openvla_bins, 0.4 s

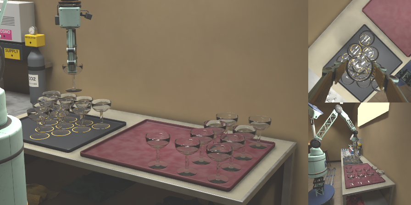R -337 -153 2078, 0 97 25, 10 25 -96, 83. Base. Camera 1459, 1 -96 -27

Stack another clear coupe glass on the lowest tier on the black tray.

72 118 174 128 128 128 108 128 128 128
